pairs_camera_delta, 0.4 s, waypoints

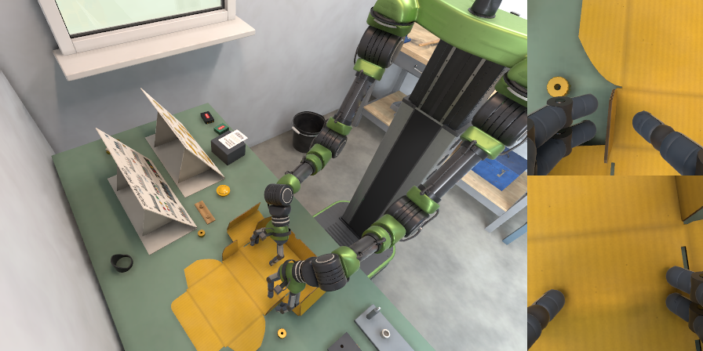R 0 276 1087, -42 74 52, -63 -66 42, 80, tips 0 -49 145, 12 48 147, -12 48 147. L 39 379 914, -38 78 50, -65 -61 46, 28, tips 0 23 146, 12 -22 147, -12 -22 146. Base. Camera 1829, 8 -64 -76

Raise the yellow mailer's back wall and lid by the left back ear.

R: position x=+0 y=+10 z=+16 rotation rx=+0.4 ry=+0.6 rz=-0.5 grip=+1 thumb thumb_x=+0 thumb_y=-2 thumb_z=+1 index index_x=+0 index_y=+0 index_z=+0 middle middle_x=+0 middle_y=-4 middle_z=+1 | L: position x=-13 y=+33 z=+28 rotation rx=+0.3 ry=-0.5 rz=+0.7 grip=-15 thumb thumb_x=+0 thumb_y=-9 thumb_z=+0 index index_x=+0 index_y=+8 index_z=+0 middle middle_x=+0 middle_y=+7 middle_z=+0 | base forward=+0 left=+0 turn_left=+0.0
